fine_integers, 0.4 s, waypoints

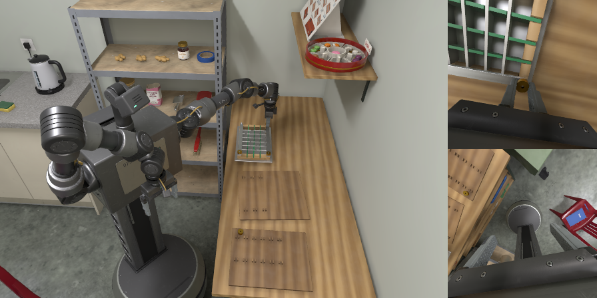R 289 -40 331, 0 0 -100, 0 -100 0, 110. L 32 898 64, 0 0 -100, -63 77 0, 23. Base. Camera 1005 -410 1268, -54 52 -66, 70 72 -1
28899,-4011,33095,31406,3,-14,11000,3150,89793,6443,10568,-29554,-27,2336,0,0,0

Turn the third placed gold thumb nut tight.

28886,-4125,33104,31413,3,-16,11000,3102,89764,6507,-3484,-31209,-37,36,-30,0,-4
